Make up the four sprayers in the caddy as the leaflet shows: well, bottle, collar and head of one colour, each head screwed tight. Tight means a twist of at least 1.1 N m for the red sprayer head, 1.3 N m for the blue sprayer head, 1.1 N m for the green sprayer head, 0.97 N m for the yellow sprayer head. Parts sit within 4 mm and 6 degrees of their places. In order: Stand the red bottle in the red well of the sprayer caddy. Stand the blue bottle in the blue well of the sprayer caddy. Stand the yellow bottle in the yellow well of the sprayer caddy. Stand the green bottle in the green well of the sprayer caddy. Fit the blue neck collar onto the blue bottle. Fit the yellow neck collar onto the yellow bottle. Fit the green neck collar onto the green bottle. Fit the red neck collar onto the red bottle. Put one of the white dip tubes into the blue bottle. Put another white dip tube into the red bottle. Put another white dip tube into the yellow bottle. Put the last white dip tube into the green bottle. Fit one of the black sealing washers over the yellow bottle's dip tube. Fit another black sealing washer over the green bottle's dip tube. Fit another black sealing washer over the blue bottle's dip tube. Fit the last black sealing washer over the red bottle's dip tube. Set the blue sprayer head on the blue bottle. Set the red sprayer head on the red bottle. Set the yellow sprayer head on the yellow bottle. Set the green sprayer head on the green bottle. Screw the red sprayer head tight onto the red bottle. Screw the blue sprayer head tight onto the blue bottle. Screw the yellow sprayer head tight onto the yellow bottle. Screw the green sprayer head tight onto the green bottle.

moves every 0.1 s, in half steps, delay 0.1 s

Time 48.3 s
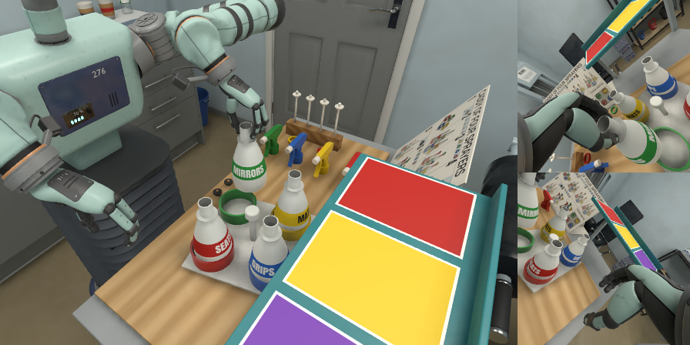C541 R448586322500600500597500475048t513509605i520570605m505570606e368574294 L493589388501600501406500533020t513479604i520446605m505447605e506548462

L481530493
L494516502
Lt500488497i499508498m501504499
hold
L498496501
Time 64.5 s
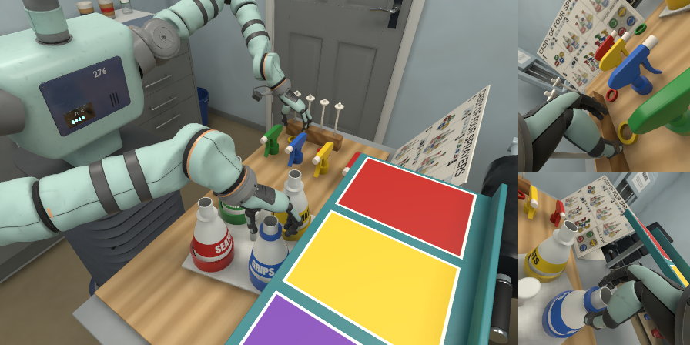C541 R507607340500600500600500501047t513509605i520569605m505569606e415566311 L528631462503600508409500541048t512491604i520430606m505430605e477545523

R491450497t500504500i500497500m500497500 L497516499
R469434489500504500500t500503500i500499500m500498500 L497530499
R442426478500508500500t500507499i499497500m500496499 L497544499
R421434471502510499500t499500500i500499500m500499500 L497542499
R407450465500514500500t500504500i500497500m500497500 L494530499
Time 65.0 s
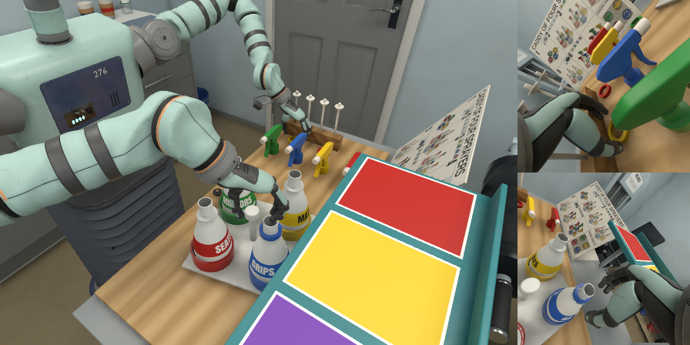C541 R498593337500600500600500497041t513514604i520567605m505566605e409558307 L528640462503600508409500541048t512491604i520430606m505430605e479550523

R401462463501516502500t500500501 L497514499
R400470461501516502500t500504500 L497502499
R400478461501516502500t500499500
R398484462501518502500
R397488460499518503500
